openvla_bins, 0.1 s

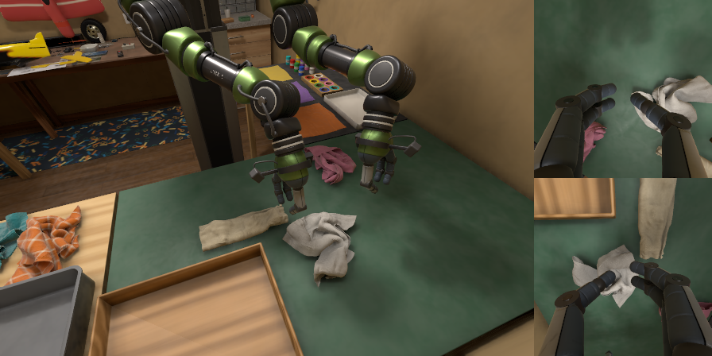R 52 58 566, 3 71 70, -40 -63 66, 20, tips 0 -19 145, 12 18 146, -12 18 147. L 270 11 587, 33 73 59, -68 62 -39, 20, tips 0 19 145, 12 -18 146, -12 -18 146. Base. Camera 600, -4 -71 -70

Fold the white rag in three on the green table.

128 128 128 128 128 128 40 128 128 128 128 128 128 128 128 128 123 127 128 128 114 127 41 128 128 128 128 128 128 128 128 128 128 128 128
